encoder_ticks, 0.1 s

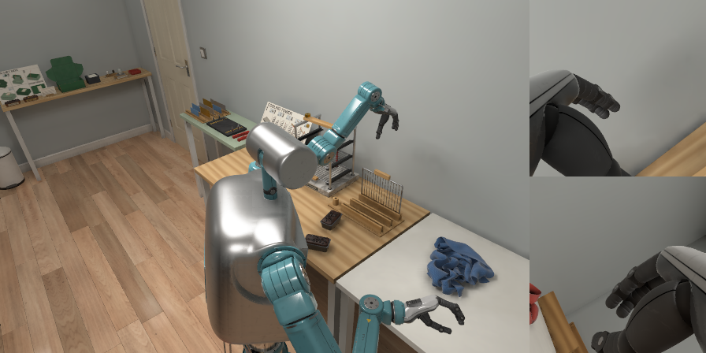R joints 28 42 -58 121 -52 -79 66, 520 -248 949, 72 -45 -53, 63 11 77, 28, tips 15 25 125, 21 69 126, 5 68 125. L joints 86 35 -14 65 17 -104 15, 614 485 1191, 3 1 -100, -87 -50 -3, 95, tips 15 8 124, 21 -101 125, 4 -104 125. Torso joints 305. Base. Camera -8 -844 1871, 7 85 -52, 99 -12 -8
2369,2529,1382,3424,1452,1145,2798,28,15,25,125,21,69,126,5,68,125,3031,2443,1893,2782,2241,868,2222,95,15,8,124,21,-101,125,4,-104,125,305,0,0,2048

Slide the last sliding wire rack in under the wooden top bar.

2369,2529,1383,3424,1452,1145,2798,28,15,25,125,21,68,126,5,68,125,2936,2454,1919,2842,2252,894,2245,72,15,-6,124,21,-89,126,4,-92,125,304,0,0,2048
